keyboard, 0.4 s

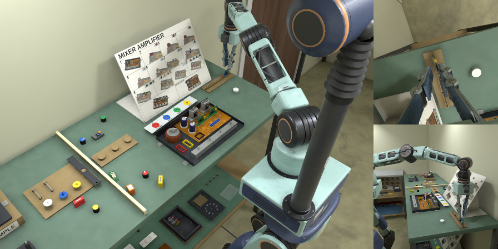R 199 974 1464, 0 100 0, 72 0 -69, 16. Base. Camera 1904, 0 68 73, 100 -1 0

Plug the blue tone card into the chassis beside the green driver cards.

> d1 f14 w1
